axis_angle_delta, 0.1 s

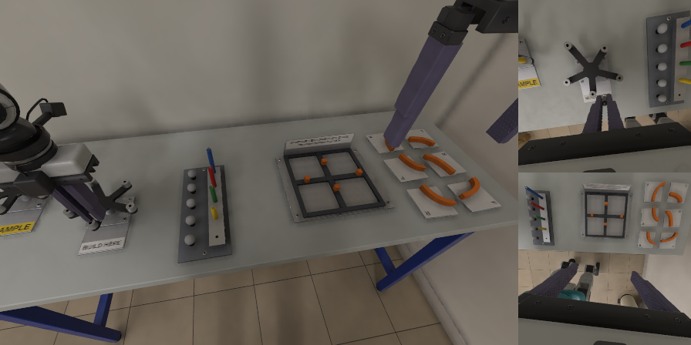R 360 -254 334, 0 0 -100, 0 -100 0, 128. L 416 322 103, -1 -1 -100, 10 -99 1, 11. Base. Camera 148 -4 515, 66 -4 -75, -6 -100 0

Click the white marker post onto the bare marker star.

right position: 0.0 0.0 0.0
left position: 0.3 2.5 -0.1; rotation: 0.98 -0.17 0.07 0.5; gripper: 0.0
base: 0.0 0.0 0.0
